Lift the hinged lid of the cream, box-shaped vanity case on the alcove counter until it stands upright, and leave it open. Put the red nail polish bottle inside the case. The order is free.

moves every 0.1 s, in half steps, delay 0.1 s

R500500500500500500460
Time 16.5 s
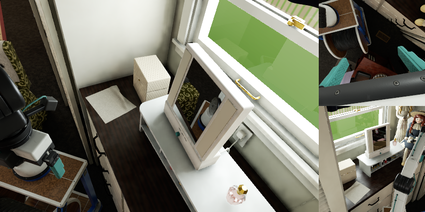C548 R442620302500600500596500473110

R501502506496504501460
R503508518493510503460
R506516533485518505500
R510526545476526504460
R514532554470530502463
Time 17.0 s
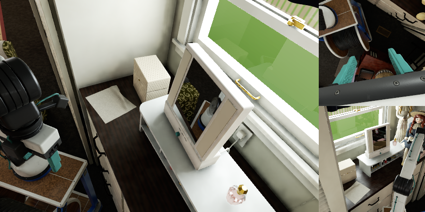C548 R443623308497600491593500463070

R520536553467530498500
R522536553466528494500
R521534549465526488500
R523530547464524482500
R525530544465520476500
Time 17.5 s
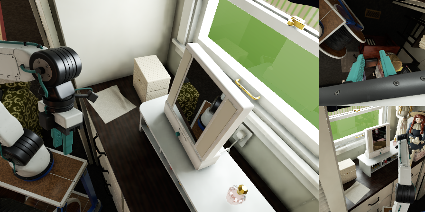C548 R449633322496592460579479442034

R527528546468516471500
R527524546471514467500
R531524545473510464500
R533522545477506462500
R535520546480502459500
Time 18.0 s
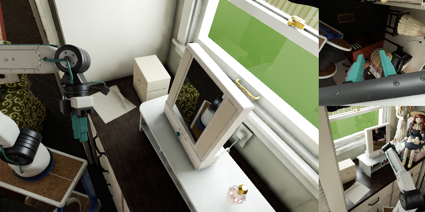C548 R457640335514574435559441445034

R536518550484500458500
R535516555488496456500
R535514557492492455500
R535514558495490454500
R536516562500488455500
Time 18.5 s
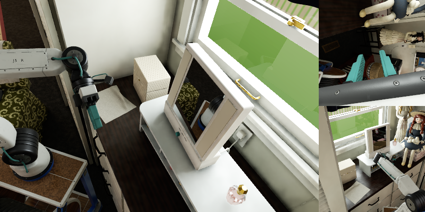C548 R467644350543553427529415455034

R533514567504486457500
R531514569506484458500
R528514572509480460500
R527516576513478461500
R525516579517478462500
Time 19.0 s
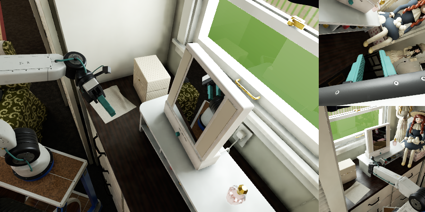C548 R476649371574531440498412452034

R522518583520476464500
R518520584520472468500
R516522586523472471500
R515524589526470477500
R511528592529468480500
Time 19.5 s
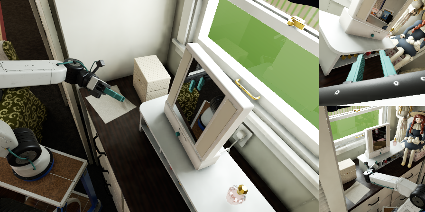C548 R481654393591517463488425435034

R507528590531468482500
R505532593532468486500
R501536593533468492500
R499540592534468498500
R497542590535468502500
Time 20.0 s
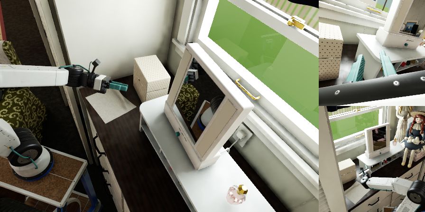C548 R482663419599511496502450414034

R495544591534470506500
R492548587534470510500
R492552585535472514500
R497548580532476518500
R503540573530480521500
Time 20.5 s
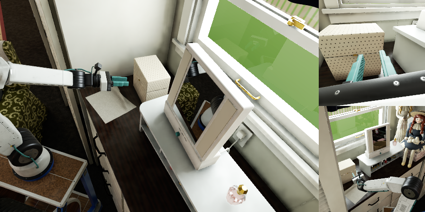C548 R479676443595516527530481406034

R506528554523484516500
R506516533514490510500
R507506515509496506500
hold
R502500500500500500500
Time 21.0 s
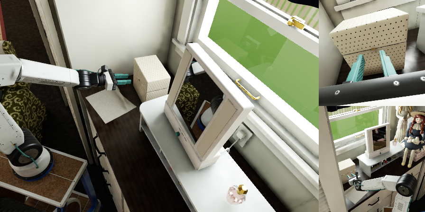C548 R480682454589521540540500409034

hold
R500500500500500500496
R506502501502500498500
R515506505503500493500
R529514511504500489500
R540522517507500482496
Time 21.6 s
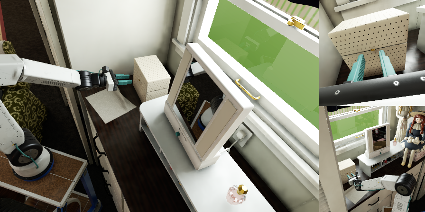C548 R482683455590519540540500409030

R544522518507502484500
R537514515504502491500
R527506511501500496500
R518502509
R511500504
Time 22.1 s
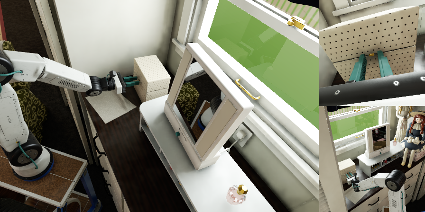C548 R492687459591508540540500408026

hold
hold
R500500500500500500496
hold
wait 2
R500500500500500500496
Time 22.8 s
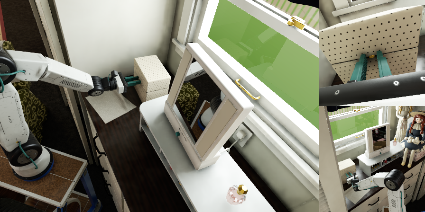C548 R493687460591507540540500408022

hold
R500500500500500500496
hold
R500500500500500500496
hold
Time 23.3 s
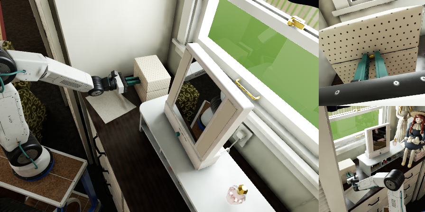C548 R493687460591507540540500408012

R500500500500500500497
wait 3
R502484500
R502470500
R502458500
R505456503
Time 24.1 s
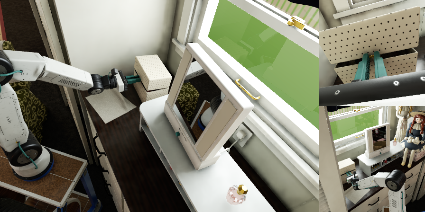C548 R494683460591508540540500408012

R509454502
R511456504
R513456506
R516456507
R520458508
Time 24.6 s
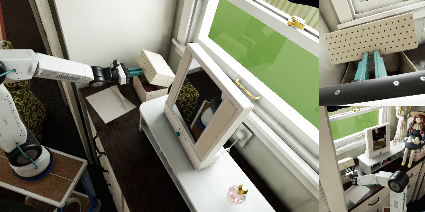C548 R497671461591508540540500408012

R522460510
R525464512
R527466511
R529468513502500498500
R531468513
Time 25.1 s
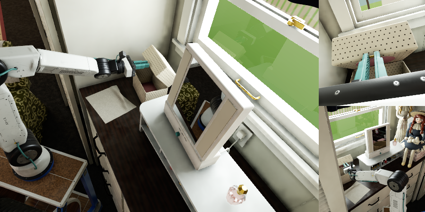C548 R504661464591508540540500408012

R533472514
R533476514
R531482514498500502500
R529484513499500504500
R529488511496500509500
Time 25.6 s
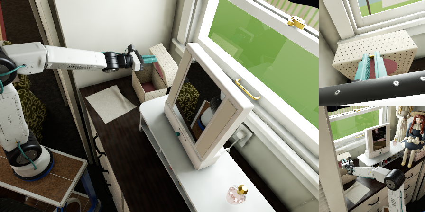C548 R514655468591510540540500408012

R526492509493502516500
R524494508491502518500
R522498510493500518500
R520498508494498513500
R518500509494498511500
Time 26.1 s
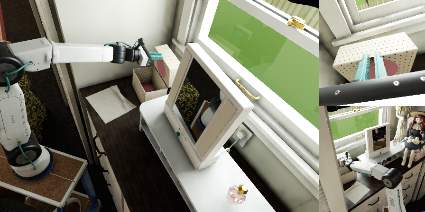C548 R520654471589525538539500408012

R516500509494500511500
R516502509496500511518
R514502508496500511500
R513502506496500509500
hold
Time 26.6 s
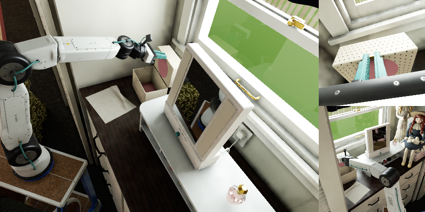C548 R524654473586536537540500408020

hold
hold
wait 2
R487500494500500502503
R473498485
R457500467498496498500
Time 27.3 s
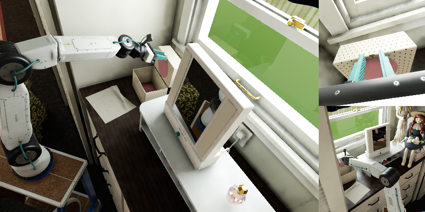C548 R523654472585538537540500408030

R446508449498494498500
R441512434498492498500
R439518424495490497500
R438520420495490497500
R438520420498492498500
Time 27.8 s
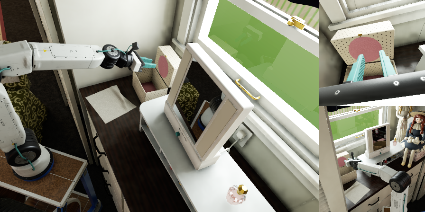C548 R507657455583537542546496411033

R442520419498492498500
R444518417497494496500
R451520414497496496500
R461524410497498496500
R470526406498500498500
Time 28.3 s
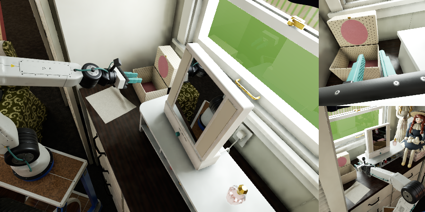C548 R492662432582534546551493415033

R478528402496502501500
R489530400496504501500
R504530400496506501500
R514530400496508503500
R522530400497510505500
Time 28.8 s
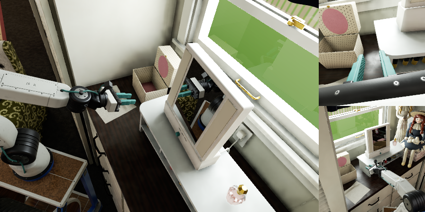C548 R489670405583536543549490413033

R533528402497510507500
R541526405498508509500
R546526408500506508500
R546526410500506508500
R548526410500504508500
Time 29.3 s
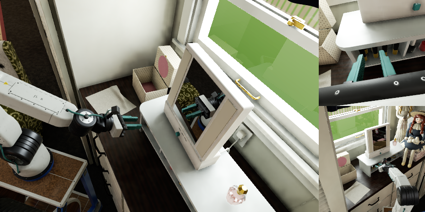C548 R499677378583542537544492411033

R548524410502502510500
R548524410502502510500
R549524412501500508500
R551522415501498506500
R552518419501496506500
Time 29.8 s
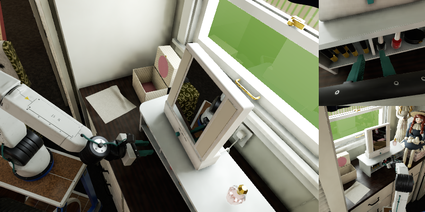C548 R512684353579548538544498410033

R548516432503494504500
R541512448502496502500
R526506467500498502500
R515502481
R506500491
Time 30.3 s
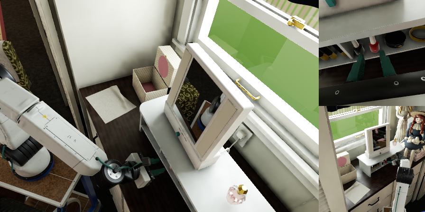C548 R523687339576550542548500412033

R502502498500500500500
hold
hold
R512502508
R525506516
R539508521
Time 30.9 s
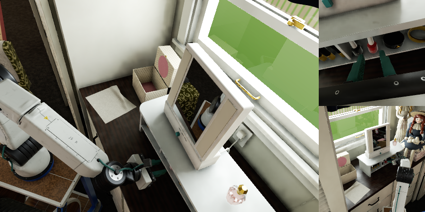C548 R524688339576550542548500412033

R548510526
R545510524
R537506522
R525502516
R518502511
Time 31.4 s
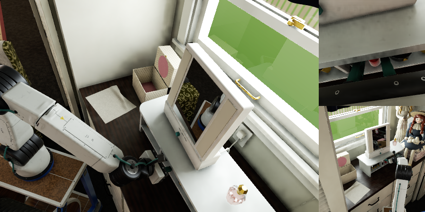C548 R536690345576550542548500412033

hold
hold
R500498500500500498467
R500500500
hold
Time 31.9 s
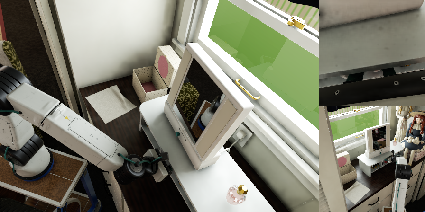C548 R538690346576550542548500412033

hold
hold
hold
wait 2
R489494494
R475488486
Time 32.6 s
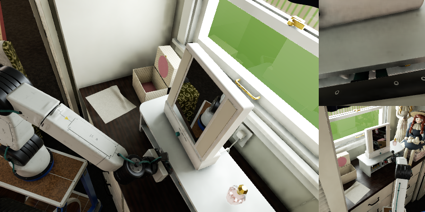C548 R538691346576550542548500412014

R457486476
R442490472
R429488481500502498500
R427490501499506496500
R432490537499510494500
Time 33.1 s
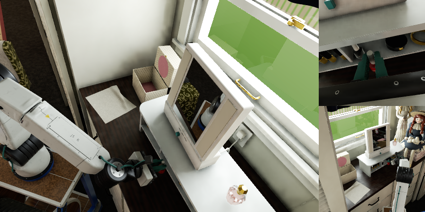C548 R523687341577549540547499412014

R440494570499514492500
R447494585497514493500
R450494589497512493500
R450494591497510493500
R448494591497506494500
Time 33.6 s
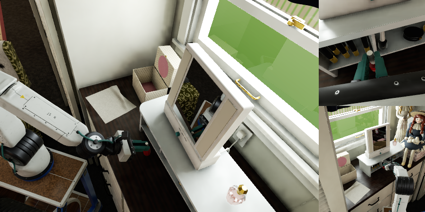C548 R507685361585543529535494407014

R448494591497504496500
R448494591498502498500
R450494593498500500500
R453492594
R457486596500496502500
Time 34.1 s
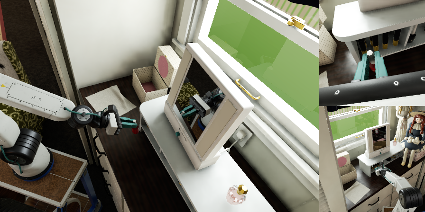C548 R493684387587542525532490406014

R461478597500492502500
R469466597500490502500
R480456597502490502500
R492454597503490504500
R506456597503492506500
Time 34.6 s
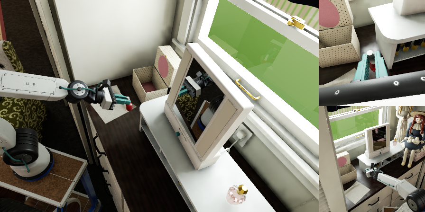C548 R484673416584544531538492408014

R520468598502494510500
R535480599500494512500
R546492595498496513500
R553500590498500513500
R557504587499502514500
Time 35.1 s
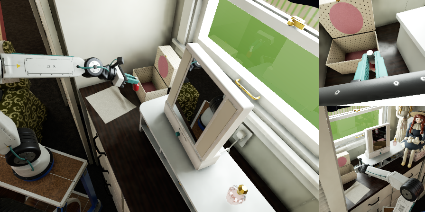C548 R493669440578552534542496409014

R555502585499502514500
R549502574500502510500
R540502560501502508500
R525500538501500506500
R512498522
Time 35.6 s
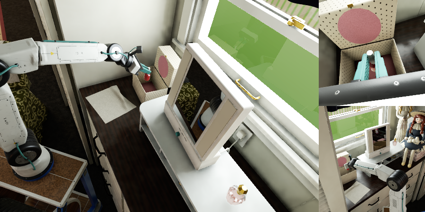C548 R506670460573561532540500408014

R506496509500500500500
hold
R500500498
hold
R500502500
R504512501
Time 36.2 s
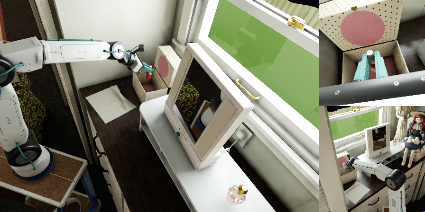C548 R507670462572562532540500408014

R509526504498500502500
R516542507497500507500
R520554508498500509500
R522562510498500509500
R523564512497500507500
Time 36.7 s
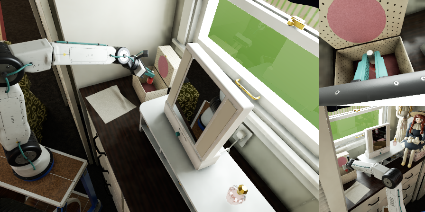C548 R511680463569566530540500408014

R523564512495500507500
R522562510495500507500
R522556508499500504500
R520548508500500502500
R516540507
